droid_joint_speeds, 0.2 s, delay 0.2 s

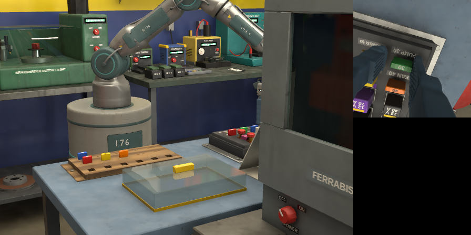R joints -46 46 83 0 51 47, 475 454 58, 0 -1 -100, 1 100 -1, 38. Torso joints 222. Base. Camera 1811 -702 499, -85 48 -24, 49 87 0

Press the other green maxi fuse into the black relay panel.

[0.00, -0.01, -0.02, 0.00, 0.03, 0.00, 0.60, 0.000, 0.000, 0.000, 0.00]
